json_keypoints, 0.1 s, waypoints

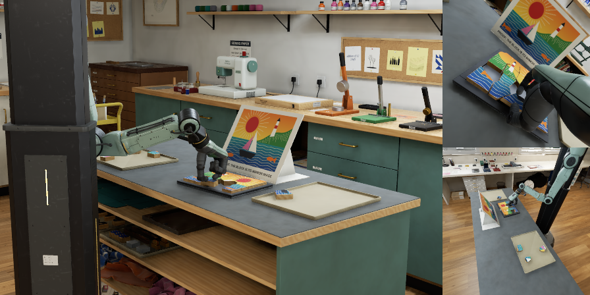R 199 -460 32, 0 0 -100, 77 -64 0, 14, tips 22 33 129, 23 79 131, 8 54 76, -14 51 67. Base. Camera -2019 -658 599, 98 7 -20, 7 -100 0
{"arm": {"points": [199.5, -460.2, 152.1, 185.7, -449.2, 32.1, 212.2, -471.2, 32.0], "thumb": [22.4, 32.9, 128.8], "index": [23.1, 78.8, 130.8], "middle": [7.8, 54.2, 75.8], "ring": [-13.5, 51.4, 67.4]}, "base": [0.0, 0.0, 0.000]}

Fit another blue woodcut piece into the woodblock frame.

{"arm": {"points": [199.4, -458.9, 145.8, 191.1, -452.6, 25.8, 206.5, -465.3, 25.7], "thumb": [21.8, 39.9, 125.8], "index": [24.7, 70.6, 127.4], "middle": [7.8, 53.4, 76.5], "ring": [-13.5, 51.0, 67.6]}}
